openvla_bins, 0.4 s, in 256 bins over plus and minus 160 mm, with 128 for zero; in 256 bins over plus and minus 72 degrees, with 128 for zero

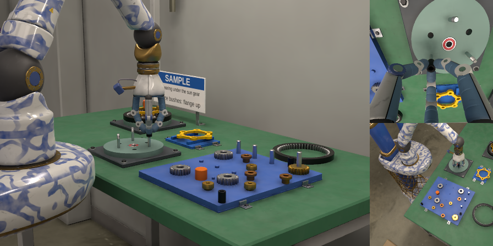R -97 13 1418, 0 98 21, -6 -21 98, 11, tips 0 -14 146, 12 6 147, -11 6 146. Base. Camera 1223, 0 -98 -22

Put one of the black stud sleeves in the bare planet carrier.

128 146 132 128 128 128 0 128 128 128 128 128 128 128 128 128 128 128 128
